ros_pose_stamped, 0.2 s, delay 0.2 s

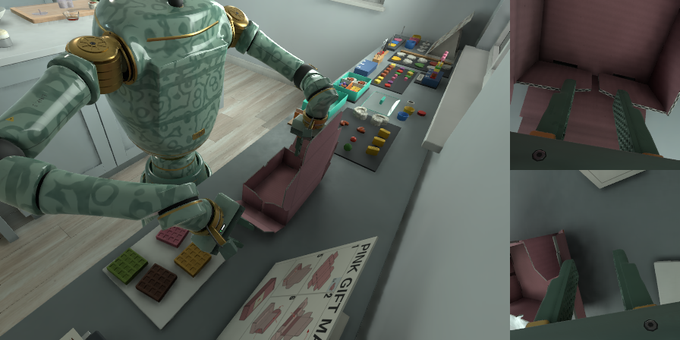R 537 -247 861, 29 55 -78, -1 -81 -58, 36. L 508 114 856, 0 0 -100, -100 -1 0, 38. Base. Camera 732 -547 1389, -38 63 -67, 81 58 8
right_pose: {position: {x: 0.5367, y: -0.2471, z: 0.8608}, orientation: {x: -0.943, y: 0.050, z: -0.136, w: 0.301}}
right_gripper: {position: 0.0357}
left_pose: {position: {x: 0.5080, y: 0.1139, z: 0.8557}, orientation: {x: 0.709, y: -0.705, z: -0.001, w: 0.002}}
left_gripper: {position: 0.0380}
base: {forward: 0.0000, left: 0.0000, turn_left: 0.000}

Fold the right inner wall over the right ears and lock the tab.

right_pose: {position: {x: 0.5378, y: -0.2469, z: 0.8601}, orientation: {x: -0.943, y: 0.050, z: -0.136, w: 0.301}}
left_pose: {position: {x: 0.5086, y: 0.1141, z: 0.8498}, orientation: {x: 0.710, y: -0.705, z: -0.003, w: 0.005}}
left_gripper: {position: 0.0394}
